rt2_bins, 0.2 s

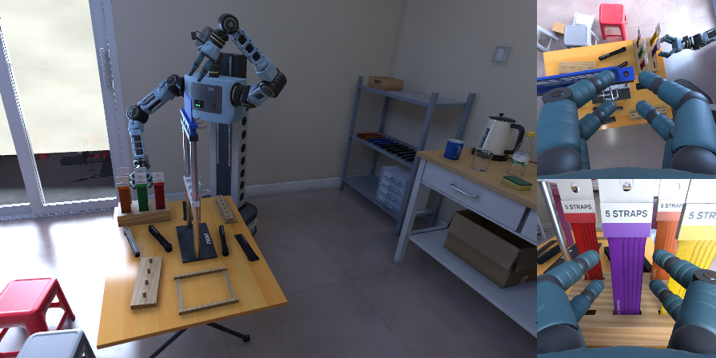R 494 -113 609, 69 72 -3, 72 -69 0, 52, tips 18 -35 130, 19 34 131, -19 34 131, -19 -34 131. L 488 224 1151, 33 -44 -84, -80 -60 0, 22, tips 19 19 131, 19 -19 131, -19 -20 131, -19 19 130. Base. Camera 1530 1027 1303, -83 -38 -40, -43 90 6

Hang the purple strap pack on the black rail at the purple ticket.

0 133 133 127 128 128 127 136 128 128 128 128 128 128 128 128 128 128 128 128 128 128 128 128 128 128 203 128 128 128 128 128 128 128 128 128 128 128 128 128 128 128
